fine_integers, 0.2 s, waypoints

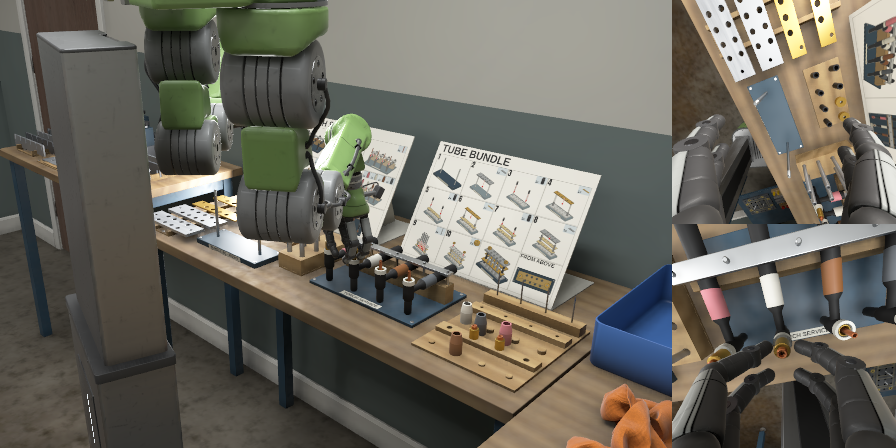R 395 172 955, 0 0 -100, 11 -99 0, 23, tips 18 -20 146, 18 19 147, -18 19 146, -18 -19 147. L 301 588 1068, 0 0 -100, 100 -9 0, 126, tips 18 74 147, 18 -74 147, -18 -74 147, -18 74 147. Base. Camera -263 -995 1529, 44 82 -35, 88 -48 0
39495,17231,95481,31345,1694,15,2296,1823,-1971,14629,1842,1926,14667,-1842,1889,14649,-1842,-1893,14652,30144,58842,106850,-23178,-21185,1,12610,1842,7400,14657,1842,-7406,14654,-1842,-7407,14654,-1842,7408,14654,0,0,0

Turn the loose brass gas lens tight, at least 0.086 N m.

39904,16404,95518,29702,10157,12,2297,1823,-1979,14628,1842,1982,14664,-1842,1888,14638,-1842,-1890,14641,30140,58859,106843,-23179,-21186,-2,12610,1842,7401,14657,1842,-7407,14654,-1842,-7407,14654,-1842,7408,14653,9,-1,-2
